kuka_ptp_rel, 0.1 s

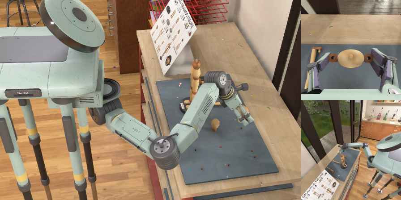R joints 57 94 -71 112 -106 82 49, 807 11 103, 59 8 -80, 13 -99 0, 104. Torso joints 619. Base. Camera 348 -1246 1293, 4 75 -66, 100 -5 1

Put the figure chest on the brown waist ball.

PTP_REL {A1 -0.48, A2 1.72, A3 1.96, A4 0.35, A5 1.98, A6 1.62, A7 1.15}
GRIP(91.6)
